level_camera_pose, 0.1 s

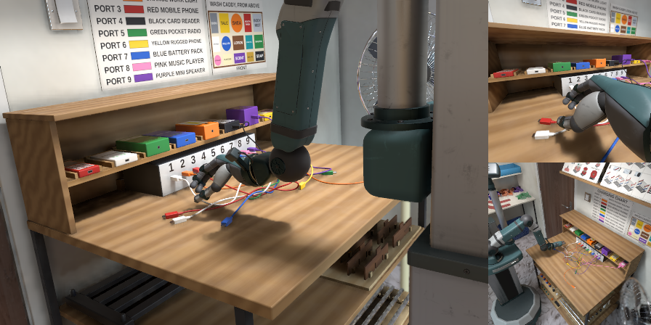R -121 283 882, -79 61 8, -14 -30 94, 26, tips 15 27 124, 24 67 125, 7 68 126. Base. Camera 1117, -2 25 97, 100 8 0
R470571470421561508486470594026t500500500i500500500m500500500 B500500500

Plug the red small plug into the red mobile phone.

R466573471420560505488476596017t500504500i500496500m500495499
